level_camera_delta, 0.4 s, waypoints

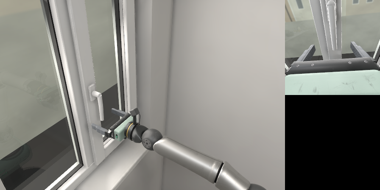R -155 561 718, -84 0 55, 55 0 84, 110. Base. Camera 1829, 0 53 85, 100 0 0

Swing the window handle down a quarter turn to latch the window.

R539500475500500500500 B500500500
